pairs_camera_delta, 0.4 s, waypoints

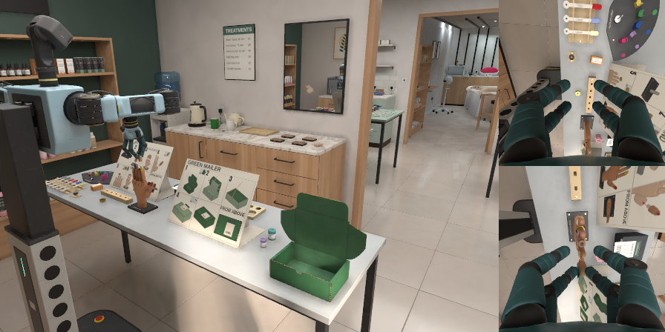R -532 -57 1622, 5 92 38, 62 -33 71, 32, tips 19 -24 131, 19 24 131, -19 12 133, -19 -13 133. L -914 -159 1819, 1 95 30, 55 -26 79, 32, tips 19 24 131, 19 -24 131, -19 -24 131, -19 24 131. Base. Camera 1515, -1 -95 -30

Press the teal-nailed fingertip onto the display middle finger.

R: position x=-14 y=+16 z=+24 rotation rx=+0.6 ry=-2.2 rz=-0.6 grip=-1 index index_x=+0 index_y=+0 index_z=+0 middle middle_x=+0 middle_y=-11 middle_z=-4 ring ring_x=+0 ring_y=+11 ring_z=-3 | L: position x=+1 y=+0 z=-1 rotation rx=+0.0 ry=+0.0 rz=-0.1 grip=+1 index index_x=+0 index_y=-1 index_z=+0 middle middle_x=+0 middle_y=+0 middle_z=+0 ring ring_x=+0 ring_y=+0 ring_z=+1 | base forward=+0 left=+0 turn_left=+0.0
